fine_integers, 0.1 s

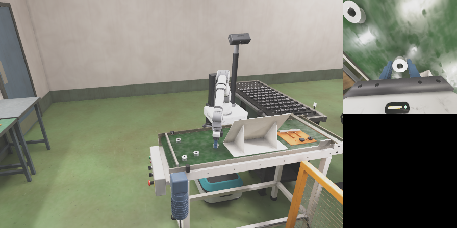R 601 -289 41, 1 0 -100, -91 42 -1, 40. Base. Camera 1935 -857 932, -90 17 -41, 20 98 -3
60051,-28899,4129,-16943,26416,-117,4021,0,0,0

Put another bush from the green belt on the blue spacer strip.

58337,-27797,7898,-16404,26756,-119,2693,11,1,-1
